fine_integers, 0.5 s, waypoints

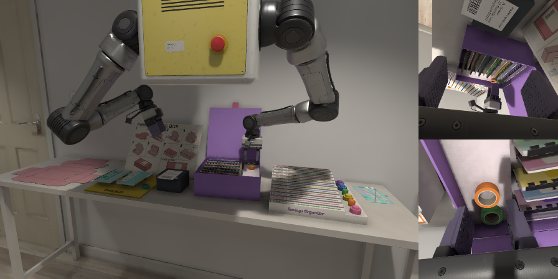R 478 -101 935, 7 1 -100, -8 100 0, 43. L 290 291 1073, 9 -38 -92, 97 24 0, 94. Base. Camera -679 -203 1253, 95 26 -20, 26 -96 0
47823,-10121,93451,-1238,30718,55,4302,28991,29137,107336,17331,22098,-3518,9361,0,0,0

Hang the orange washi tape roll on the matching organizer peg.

47753,-10242,89397,-1280,30712,76,4302,29002,29113,107329,17327,22094,-3524,9361,-3,9,0
